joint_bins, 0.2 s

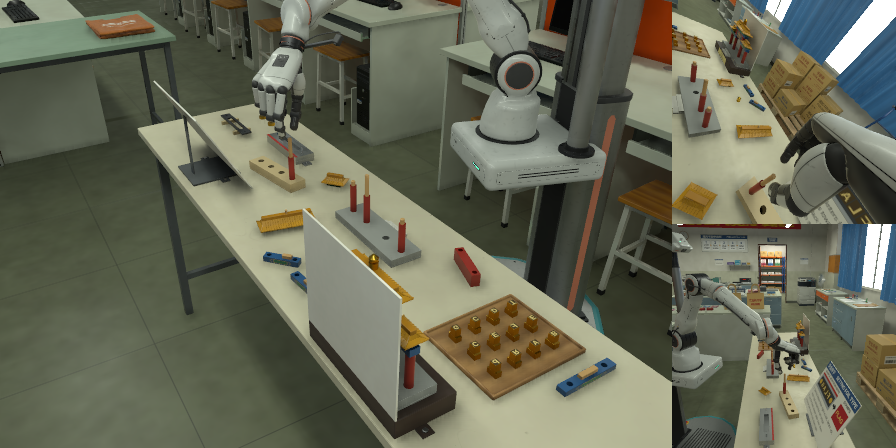R joints 14 24 96 29 65 -112, 662 -2 173, 1 5 -100, 58 81 5, 22, tips 21 36 176, 21 97 178, 9 62 105, -14 57 94, -30 56 85. Torso joints 476. Base. Camera 788 1483 781, -14 -84 -52, -98 18 -2

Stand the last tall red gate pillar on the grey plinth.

128 133 132 135 121 122 41 128 128 128 128 128 128 128 128 128 128 128 128 128 128 128 128 128 128 128
